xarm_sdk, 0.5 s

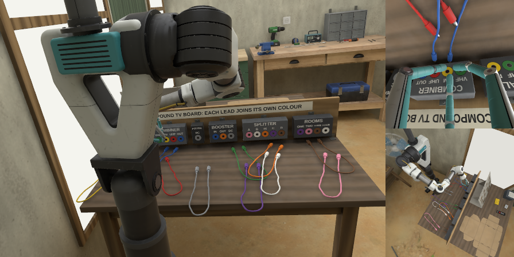R 560 172 84, 55 -2 -83, 44 85 27, 16, tips 0 -14 200, 12 7 200, -12 7 200. Base. Camera -497 -338 616, 87 29 -40, 27 -96 -11
arm.set_servo_cartesian([559.9, 172.1, 83.9, 162.0, 28.9, 143.7])
arm.set_gripper_position(77)
arm.move_thumb(0.0, -14.4, 199.5)
arm.move_index(12.3, 7.3, 199.5)
arm.move_middle(-12.3, 7.3, 199.5)
base.move(0.0, 0.0, 0.0)

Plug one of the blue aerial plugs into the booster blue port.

arm.set_servo_cartesian([563.4, 172.8, 79.7, 160.7, 29.8, 140.7])
arm.set_gripper_position(80)
arm.move_thumb(0.0, -14.3, 199.8)
arm.move_index(12.7, 7.7, 199.7)
arm.move_middle(-12.7, 7.7, 199.7)
base.move(0.0, -0.2, 0.0)
